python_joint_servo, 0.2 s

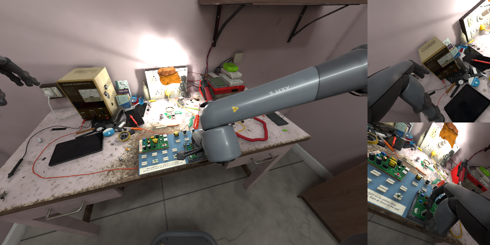R joints 122 64 -110 136 -113 60 -80, 406 -54 54, 3 1 -100, 100 9 3, 0, tips 17 34 107, 25 57 109, 6 44 64, -14 42 57. L joints -15 93 49 109 87 -88 28, 468 500 284, -1 0 -100, -98 -20 1, 96, tips 17 13 122, 29 -106 123, 6 -107 125, -18 -107 121. Torso joints 464. Base. Head 0 43. Camera 133 0 464, 73 0 -68, 0 -100 0
right.servo_j([2.137, 1.115, -1.915, 2.370, -1.979, 1.045, -1.397])
right.gripper.move(0.000)
right.move_thumb(0.017, 0.034, 0.107)
right.move_index(0.025, 0.057, 0.109)
right.move_middle(0.006, 0.044, 0.064)
right.move_ring(-0.014, 0.042, 0.057)
left.servo_j([-0.270, 1.623, 0.847, 1.899, 1.525, -1.540, 0.480])
left.gripper.move(0.096)
left.move_thumb(0.017, 0.013, 0.122)
left.move_index(0.029, -0.106, 0.123)
left.move_middle(0.006, -0.107, 0.125)
left.move_ring(-0.018, -0.107, 0.121)
torso.move(0.464)
base.move(0.000, 0.000, 0.000)
head.move(-0.001, 0.751)

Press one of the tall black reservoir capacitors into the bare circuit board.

right.servo_j([2.133, 1.113, -1.917, 2.370, -1.986, 1.044, -1.392])
right.move_thumb(0.018, 0.041, 0.104)
right.move_index(0.025, 0.051, 0.107)
right.move_ring(-0.013, 0.042, 0.056)
left.servo_j([-0.270, 1.624, 0.846, 1.898, 1.526, -1.539, 0.480])
